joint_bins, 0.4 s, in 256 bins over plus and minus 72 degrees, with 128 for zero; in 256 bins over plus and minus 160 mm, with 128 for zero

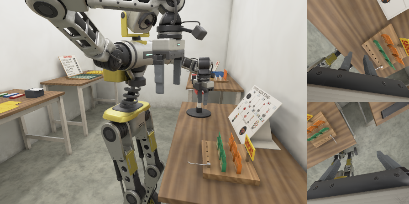R joints -11 123 24 115 123 -85 34, 348 -319 1166, 0 0 -100, 0 -100 0, 110. L joints 57 49 -65 128 71 -104 126, 339 178 967, 3 4 -100, 81 -59 0, 34. Torso joints 472. Base. Camera 541 -782 1277, -44 84 -31, 89 46 -1

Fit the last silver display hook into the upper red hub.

128 128 128 128 128 128 128 255 131 97 109 107 107 131 116 78 127 128 128 128
